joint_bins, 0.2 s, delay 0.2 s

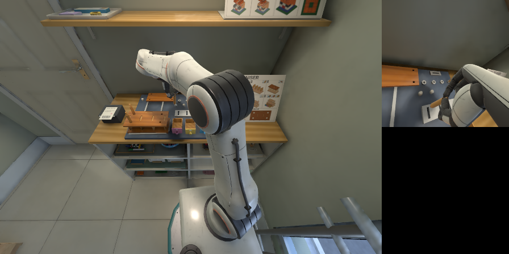R joints -27 20 85 -64 79 65, 681 166 175, 3 -3 -100, 69 -72 4, 0, tips 24 54 154, 26 77 157, 9 64 89, -14 60 80, -31 60 72. Torso joints 393. Base. Camera 18 148 655, 64 -8 -77, -12 -99 0

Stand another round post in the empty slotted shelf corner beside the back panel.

113 126 129 124 141 134 1 128 128 128 128 128 128 128 128 128 128 128 128 128 128 128 128 128 128 128
